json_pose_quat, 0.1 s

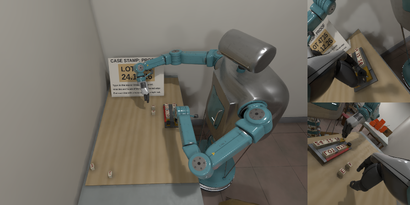R 547 -181 107, -7 -4 -100, -15 99 -3, 22, tips 15 21 124, 15 73 125, 6 43 74. L 355 -15 75, -1 -1 -100, -15 99 -1, 12, tips 15 -28 124, 15 -66 125, 7 -44 63. Base. Camera 513 650 925, -1 -70 -72, -100 3 -1
{"right": {"position": [0.547, -0.181, 0.107], "rotation": [0.037, 0.076, -0.996, 0.017], "gripper": 0.022, "thumb": [0.015, 0.021, 0.124], "index": [0.015, 0.073, 0.125], "middle": [0.006, 0.043, 0.074]}, "left": {"position": [0.355, -0.015, 0.075], "rotation": [0.007, 0.073, -0.997, 0.003], "gripper": 0.012, "thumb": [0.015, -0.028, 0.124], "index": [0.015, -0.066, 0.125], "middle": [0.007, -0.044, 0.063]}, "base": [0.000, 0.000, 0.000]}

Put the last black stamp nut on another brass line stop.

{"right": {"index": [0.016, 0.073, 0.125]}, "left": {"position": [0.356, -0.013, 0.068], "rotation": [0.023, 0.073, -0.997, 0.006], "gripper": 0.000, "thumb": [0.016, -0.038, 0.121], "index": [0.017, -0.056, 0.122]}}
